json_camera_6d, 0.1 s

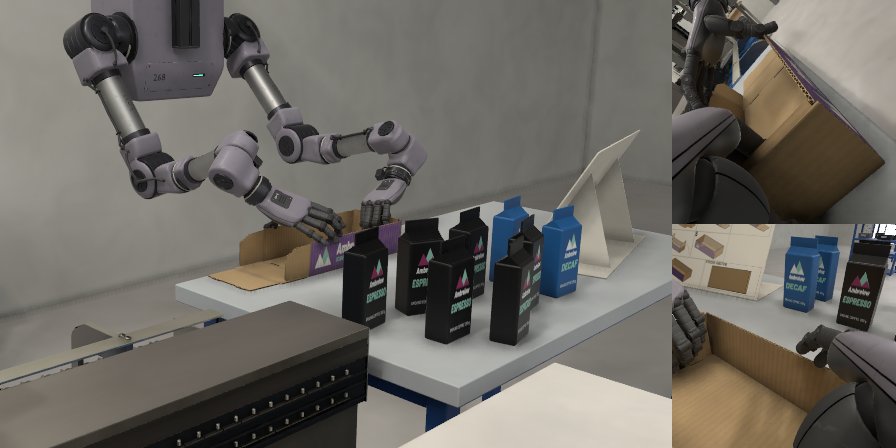R -66 20 1932, 25 70 67, 92 4 -38, 96, tips 16 -38 106, 29 132 105, 5 133 105, -19 133 102, -45 125 82. L 95 30 2086, 2 100 3, 68 -4 74, 16, tips 15 -33 125, 22 -64 125, 5 -63 126, -12 -63 122, -31 -63 110. Base. Camera 1354, 3 -97 -24
{"right": {"position": [-0.066, 0.020, 1.932], "rotation": [0.292, -0.714, 0.636, 0.924, 0.039, -0.381], "gripper": 0.096, "thumb": [0.016, -0.038, 0.106], "index": [0.029, 0.132, 0.105], "middle": [0.005, 0.133, 0.105], "ring": [-0.019, 0.133, 0.102], "little": [-0.045, 0.125, 0.082]}, "left": {"position": [0.095, 0.030, 2.086], "rotation": [-0.736, 0.000, 0.677, 0.676, -0.037, 0.736], "gripper": 0.016, "thumb": [0.015, -0.033, 0.125], "index": [0.022, -0.064, 0.125], "middle": [0.005, -0.063, 0.126], "ring": [-0.012, -0.063, 0.122], "little": [-0.031, -0.063, 0.110]}, "base": [0.000, 0.000, 0.000]}

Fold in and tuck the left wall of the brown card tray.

{"right": {"position": [-0.071, 0.031, 1.942], "rotation": [0.315, -0.725, 0.613, 0.921, 0.077, -0.383], "gripper": 0.096, "thumb": [0.013, -0.034, 0.109], "index": [0.029, 0.132, 0.105], "middle": [0.005, 0.129, 0.108], "ring": [-0.019, 0.132, 0.102], "little": [-0.044, 0.122, 0.086]}, "left": {"position": [0.096, 0.028, 2.089], "rotation": [-0.735, 0.009, 0.678, 0.678, -0.039, 0.734], "gripper": 0.011, "thumb": [0.015, -0.037, 0.125], "index": [0.022, -0.065, 0.125], "middle": [0.005, -0.062, 0.125], "ring": [-0.012, -0.061, 0.121], "little": [-0.031, -0.061, 0.110]}, "base": [0.000, 0.000, 0.000]}
